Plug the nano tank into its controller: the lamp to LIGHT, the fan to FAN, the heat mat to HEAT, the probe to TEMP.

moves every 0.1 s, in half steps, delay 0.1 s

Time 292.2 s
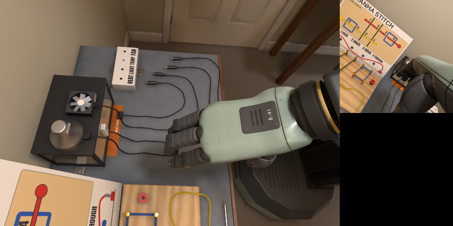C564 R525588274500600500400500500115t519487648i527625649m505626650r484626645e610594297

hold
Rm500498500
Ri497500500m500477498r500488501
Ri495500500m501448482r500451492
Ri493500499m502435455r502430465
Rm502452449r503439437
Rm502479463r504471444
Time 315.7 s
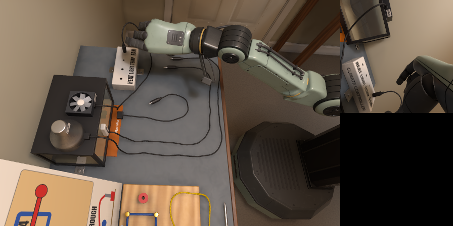C564 R490620366455569557412455484046t520511648i520600649m508553589r486548580e623621329

R528480496459540507500t500498501
R531482493453544510500
R534484495451548510500
R534486495449550508500t499500500
R534490495447550509500t499500500
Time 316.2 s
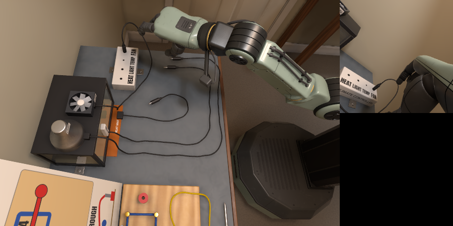C564 R499616364468587537422453541049t520509649i519603650m508553589r486548580e620619326

R534498495447550509500
R534504495447552509500
R532510495447550509500
R530516495446550507500
R526522496444550507500
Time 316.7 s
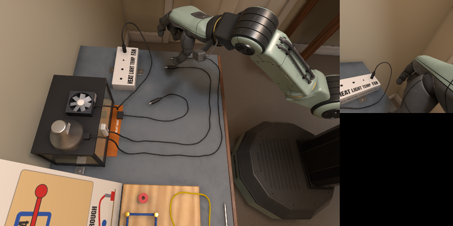C564 R508618362469595508453477585049t519510649i519603650m508553589r486548580e617617326

R522528499449548508500
R518534501453542508500
R514538500462534504500
R510544498474522502500
R506538499486512502500
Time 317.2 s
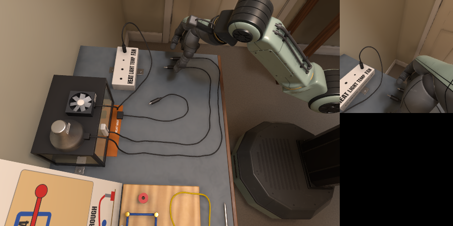C564 R512626360460590482491515598049t519510649i519603650m508553589r486548580e615615329

R504520499
hold
hold
hold
R498522498
R495542497
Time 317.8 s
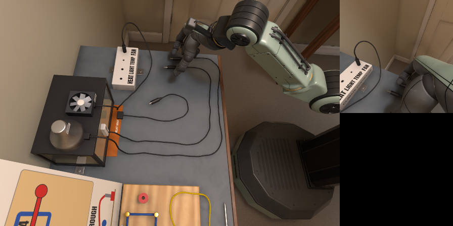C564 R513630360459589480494519598049t519510649i519603650m508553589r486548580e617617329

R497546496500502500500
R500538498
R502530500
R502524500
R500514498
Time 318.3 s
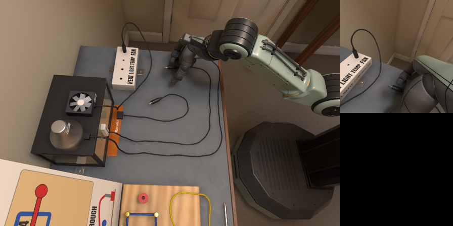C564 R512640359459589480495519598049t519510649i519603650m508553589r486548580e620619328

R501506494
R501502482
R502500471
R501500467
R501498469
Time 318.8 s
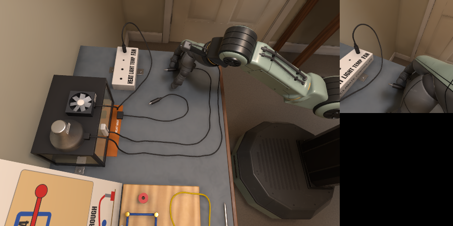C564 R513642355458589481495519598049t519510649i519603650m508553589r486548580e621620326

R501486484
R500470498t500501499i500497497
R500460502t500505494i500493491
R500460502t501509486i501491486
R503478504506492499500t502511481i502491484
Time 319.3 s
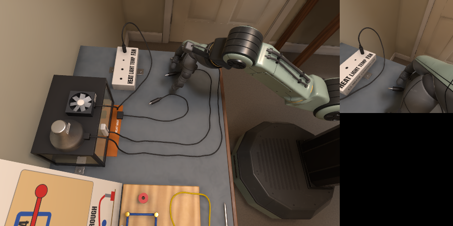C564 R513637352458589481495519598045t519512647i519599646m508553589r486548580e620619325

R507498507512484502500t502509486i502491489
R515508516515482504500t502508493i502491495
R522508525514482502500t501509498i501490499
R529506532514482502500t501509499i501495500
R532506535513482504500t500506500i501495500
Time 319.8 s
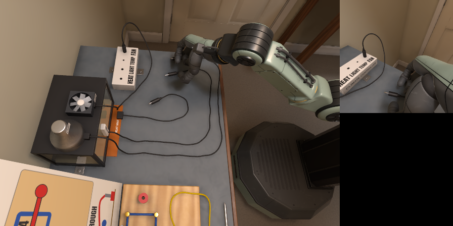C564 R516635356460590484482509598022t522527629i523583631m508553589r486548580e624622326

R529506532511486502500t500505500i501496500
R523504527508492501500t500499500i500496500
R512502514504496501500t500501500
Rt500502500
Rt500499500i500499500
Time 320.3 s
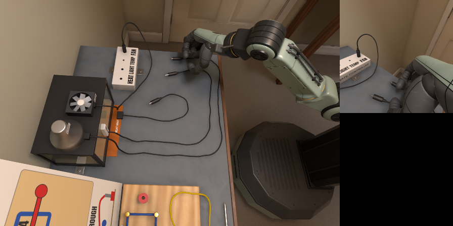C564 R523636363459591488471500596012t522533629i523577631m508553589r486548580e633627328

Rt500502499i500496499m500500499r500500499
R496502499t500501500i500499500m500500501r500501500
R481510495t500503499i500498499m499500500r500500499
R466520489t500501500i500502500m500500501r500500501
R459536486
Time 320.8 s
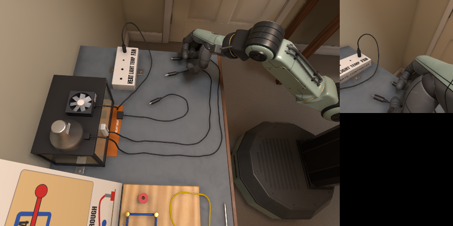C564 R521637363459591488471500596009t522536628i524575630m508553589r486549579e632626328

R462550488500498500500
R475546494
R489536498
R500526498
R502514498
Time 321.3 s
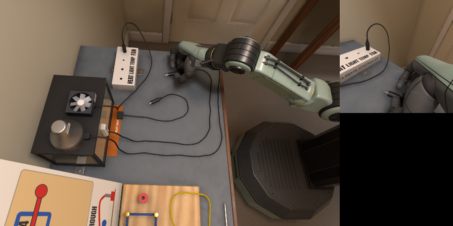C564 R513649360460591487470500595009t522536628i524576630m508553590r486548580e630625327

R500506500
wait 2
Rt500501500i500499500
Rt500505500i500496500
hold
Ri500495500
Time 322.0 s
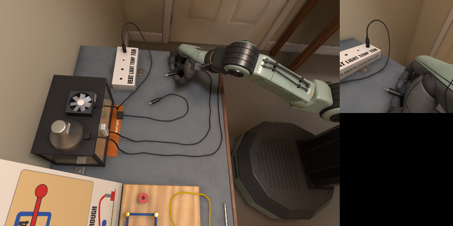C564 R513650360460591487470500595008t523537628i524575630m508553590r486548580e630625327

Ri500495500
hold
Rt499502500i500495500
Rt499503500i500500501
Rt499500500i500499499r500500499
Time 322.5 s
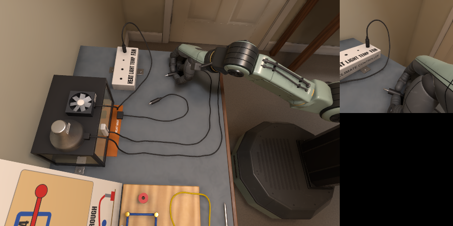C564 R513650360460591487470500595000t523541628i524569631m508553590r486548580e630625327

Rt500502499i500497498m500500496r500500497
Rr500500496
R500494500t501503499i501496499
R500488500m500500496r500500496
R500482500m500500496
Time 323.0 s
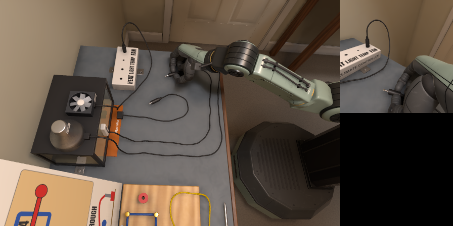C564 R513649360460591487470500595000t522542628i525568630m508553586r486548576e630625327

R500480500t500502499i500498499m500500496r500500497
R500486500r500501498
hold
Rr500501500
hold
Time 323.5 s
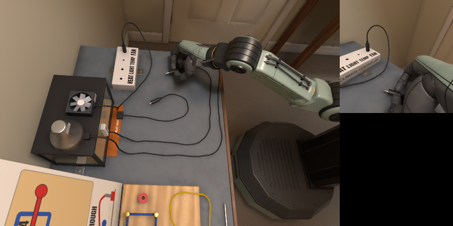C564 R513646360460591487470500595000t522541628i525568631m508553581r486549572e629625327

R500496500502498500500t501503499m500500501
R498474498512490498500t501504499i501497499m500500499r500501499
R493448497524480496500m500501498r500501498
R486434498539468494500t501504498i501496498m500500497r500501497
R479432497551458490500t500505498i500495498m500501497r500501497
R471438498557454491500t501506498m500500497
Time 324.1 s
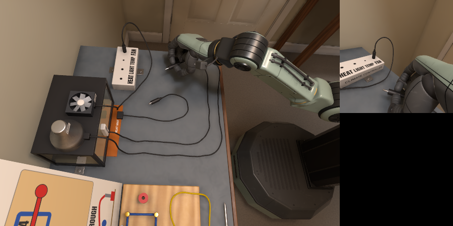C564 R511635361465594502452480585000t523542628i525567631m508553579r486551570e627623326

R465444499557454491500t501506497i501494497m500501498r500501498
R462454500557454491500t501507497i501493497
R460462502555452491500t501508496i501492496m500500499
R456470503555452491500t501509496i502492496m500500499
R452476504556454493500
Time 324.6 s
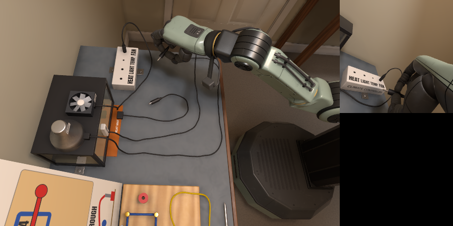C564 R502622362466588533422454542000t523542628i525567631m508554577r486552568e625622326

R454486503552456494500
R458494505547458492500
R460498504543462493500
R462502506540466496500
R464506506538466496500
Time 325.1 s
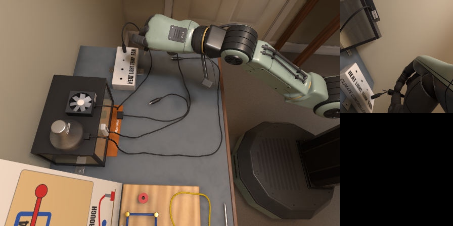C564 R489618364455569556412455485000t523543629i526567631m508554576r486552568e622620328

R468510503536468494500
R470514505534470495500
R472516504534470495500
R472516504532472495500
R472520504530472495500
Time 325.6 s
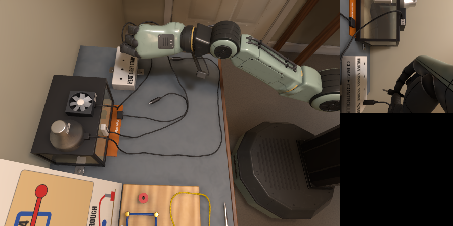C564 R479619365440551562420472446000t523543629i526567631m508554576r486552568e619617332

R472522504532472495500
R472526504528476496500
R472534502520482497500
R478528501512490498500
R490514502
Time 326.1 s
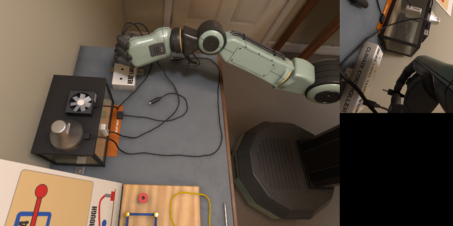C564 R471625366428537559434492425000t523543629i526567631m508554576r486552568e613613336

Rt502507496i501493496
Rt502505498i500496498r500500499
Rt501504498
Ri500497498r500499500
Rm500500501r500500501
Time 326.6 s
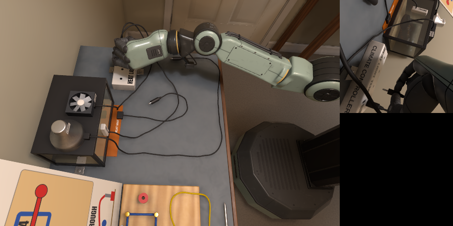C564 R470627366428536559435494424000t524542629i525567631m508554576r486552567e612612336

R500506498500498498500
R498516500499498496500
R498522502499500496500
R498520500501500496500
R500516498501500496500
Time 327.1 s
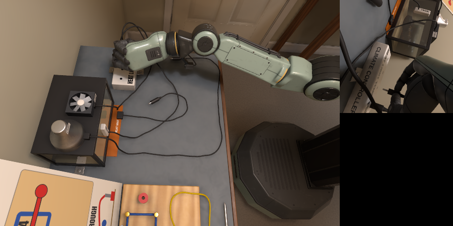C564 R469631367428538558435495424000t523542628i525567631m508554577r486552568e612611337

R500512500
R500510500
R500508500
R500506500
hold
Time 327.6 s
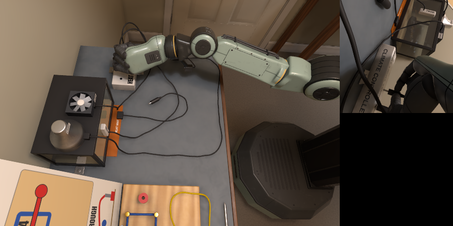C564 R469634366429539558435496424000t523542628i525567631m508554577r486552568e611611337

Ri500496498
Rt501505498i500495498
Rt502506497i501494497m500500499
R500504500t502511495i502489495m500500501r500499501
R500508500t503518490i503483490
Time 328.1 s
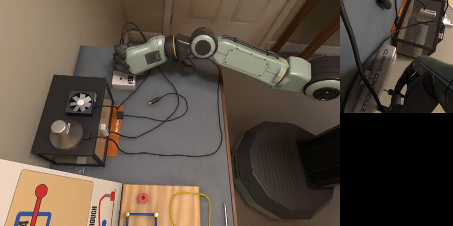C564 R469634366429539558435496424000t523543628i525567631m508554577r486552568e611611337

R500512500t504523486i505479486m500500501
R500518500m500500499r500501499
R502524502t504524486i504478485
R502524500
R500530498
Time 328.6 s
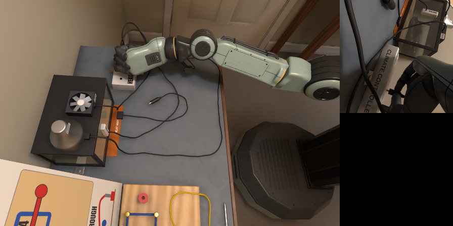C564 R470635367429539558435496424000t523543628i525567631m508554577r486552568e612611337

R500536498
R500536500
Rt504523487
hold
hold
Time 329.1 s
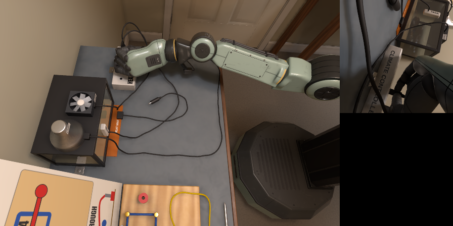C564 R470637367428538559435495424000t521544628i525567631m508554576r486552568e611611337

R500518498
R500510498t504517491i504482489
R498504498t501506497i501493497
R498502498t500499500i500499500
R498502498i500501500
hold
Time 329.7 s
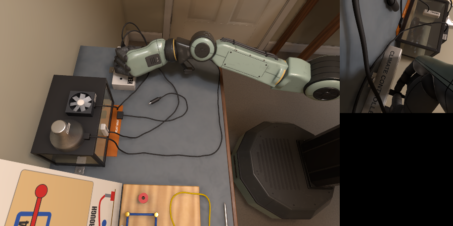C564 R470637366429539558435496424000t521542628i524567631m508554576r486552568e612611337

Rt500500499i500502500
R498500500t500498500i499503500
Rt501494500i499508499m500499504r500499503
Rt502494500i499506499m500499508r500499506
Rt502495501m500498509r500499506
R502498498t501500501m499500507r500499506
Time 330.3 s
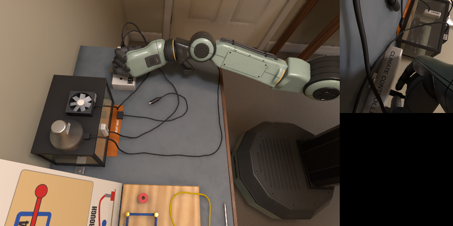C564 R469637366429539558435496424009t522536628i524575630m508553582r486551572e611611337

R513496490t500502500m499500505r500498505
R525494480t500503500i500499500m500501504r500498505
R537484468
R543476463
R531482477m500500501
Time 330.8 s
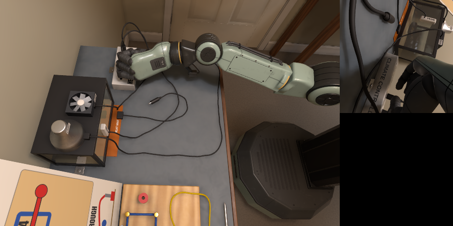C564 R476635361429539558436496424007t522538629i524575630m508553589r486548579e619618333

R511494492
hold
hold
hold
hold
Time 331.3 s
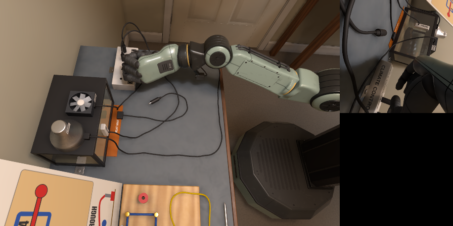C564 R478633359429539558435496424006t522538629i524575630m508553590r486548579e620619332

R510482500488510504500t500498500i500502500
R521468503477522508500
R525468502471526509500
R525474504469528509500
R523476506469530509500
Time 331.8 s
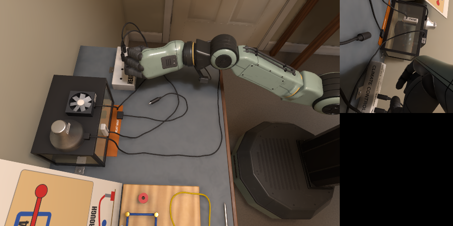C564 R482628360435545561427483434009t522537629i524576630m508553590r486548579e623621331

R526480508469532509500
R528478510467532509500
R530480511467532509500
R532482513465534512500
R537484514461536512500
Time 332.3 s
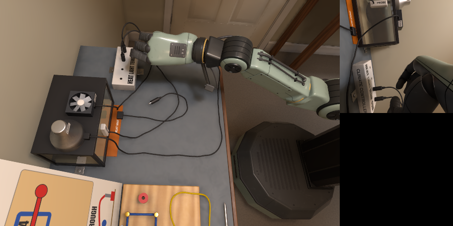C564 R491622362449561561414458471009t522536629i524577630m508553590r486548579e628624327

R541484518459538513500
R548486521456544513500
R552490524451548512500
R553494526449548512500
R551498528450546514500
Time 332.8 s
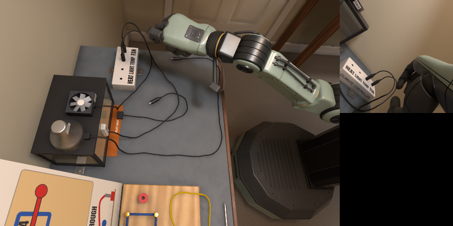C564 R503620367461577550418446520009t522536629i524577630m508553590r486548579e630625326

R551504528450548514500
R549510527449548512500
R547516525449546512500
R543522526449546512500
R538528524449548512500
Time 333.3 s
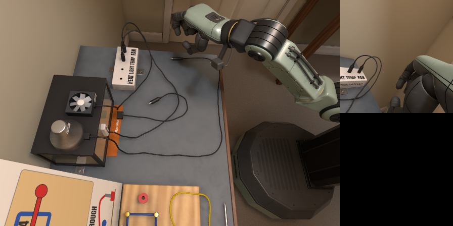C564 R518623374465591521451463579009t522536629i524577630m508553590r486548579e630625328

R534532521451546512500
R529536516455542509500
R522540513463534508500
R513544508477522506500
R509542505488510502500
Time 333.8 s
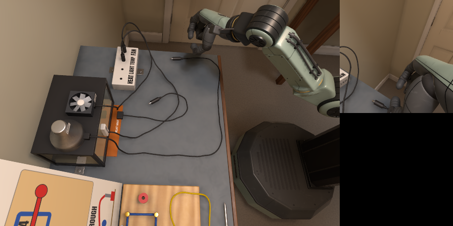C564 R526632377458591498488497599009t522536629i524577630m508553590r486548579e631625331

hold
R500504500
R500500500500500500500
hold
R494504499
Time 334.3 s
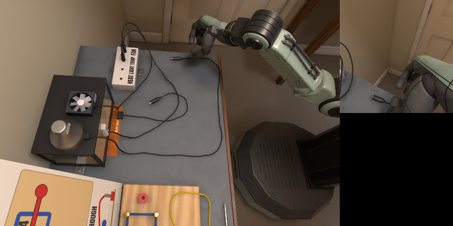C564 R526636378458591496491500600009t522536629i524577630m508553590r486548579e632625331

R475514496
R461526494
R459542494
R467550495
R481544497500498500500
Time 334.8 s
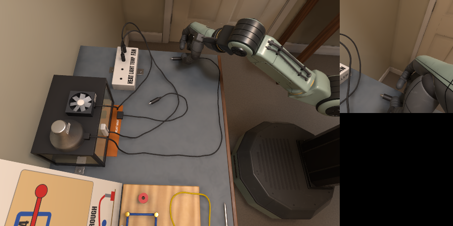C564 R518645377458591496490500600009t522536629i524577630m508553590r486548579e628623331

R494532499
R500522500
R500512500
hold
hold
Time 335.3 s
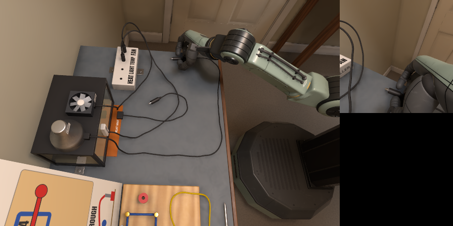C564 R517650377458591495489500599009t522537628i524577630m508553590r486548579e628624331

R500502500t500503500i500497500
Rt500505500i500495500
hold
Ri501495500
Ri501495500
Rt499501500i500495500
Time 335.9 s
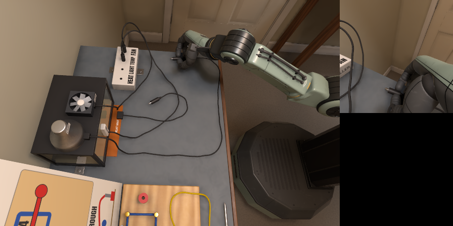C564 R517650376458591495490500599001t523541628i524570631m508553590r486548579e629624331

Rt500499500i499500500
Rt500500499i500499499m500500499
Rt500502499i501498498m500499496r500500496
hold
R500498500t500503499i501497499m500500496
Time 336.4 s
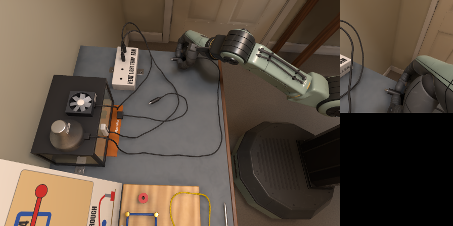C564 R517650377458591496490500599000t523541628i525568630m508552587r486549577e628624331

R500492500i500497499m500500496r500500497
R500484500i500498500m500500496r500500497
R500480500t500501500m500500496r500500497
R500482500r500501498
Rt500502500m500501499
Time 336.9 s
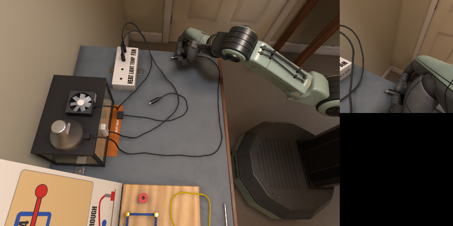C564 R517647376458591496490500599000t523541628i525568631m508552581r486549572e628623331

Rm500501501r500501500
hold
hold
R496474499512490496500t500503499i500497499
R493450495523480494500t500504498i500496498m500500499r500500499
R486438488535468490500t501504498m500500497r500501498
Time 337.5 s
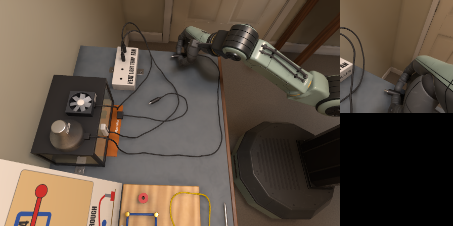C564 R517645377459591497487497599000t522542628i525568631m508553582r486550572e627623331

R481440485546458486500t501505498i501495498r500501497
R473442482552454486500t501506498m500500497r500501497
R468450479550454486500i501494497m500501497
R464456475551456488500t501507497i501493496r500501498
R461462474551456488500t501508496i501492496
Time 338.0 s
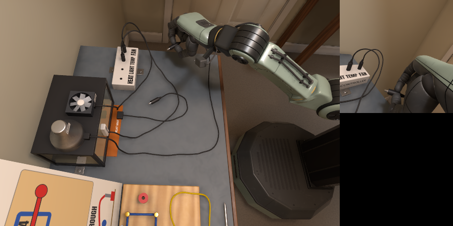C564 R510627373467591525446460574000t522543628i525567631m508554577r486551569e626623327

R457470472551454488500m500500499
R453474471551454488500t501509496
R453482471551454488500
R451488473551454488500
R451494475547456488500
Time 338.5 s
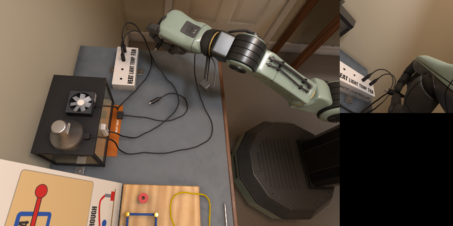C564 R498619367463578550420446525000t523543628i525567631m508554576r486552567e625623326

R454500477543458489500
R459504482541460489500
R463506486537464490500
R465510485535466490500
R468514487533468491500
